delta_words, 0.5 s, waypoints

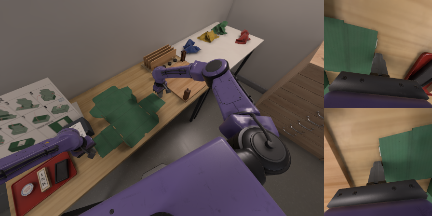R -12 682 541, 0 100 0, -69 0 -73, 0. L -387 682 146, 0 100 0, -69 0 -72, 0. Base. Camera 695, 0 85 53, 100 0 0

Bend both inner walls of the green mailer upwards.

R left 6 up 6 near 8 tipaway 0 open 1 L right 6 up 6 away 6 tipaway 0 B500500500
